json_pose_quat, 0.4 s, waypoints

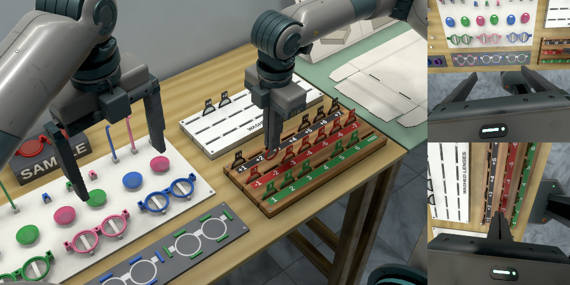R 510 -91 82, 0 -1 -100, -99 11 0, 2. L 511 248 263, 0 0 -100, 0 -100 0, 128. Base. Camera 49 437 771, 56 -45 -70, -66 -75 -5
{"right": {"position": [0.510, -0.091, 0.082], "rotation": [0.004, 0.666, -0.746, 0.002], "gripper": 0.002}, "left": {"position": [0.511, 0.248, 0.263], "rotation": [0.000, -1.000, 0.000, 0.001], "gripper": 0.128}, "base": [0.000, 0.000, 0.000]}

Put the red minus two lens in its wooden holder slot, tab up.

{"right": {"position": [0.506, -0.088, 0.043], "rotation": [0.001, 0.666, -0.746, 0.000], "gripper": 0.000}}
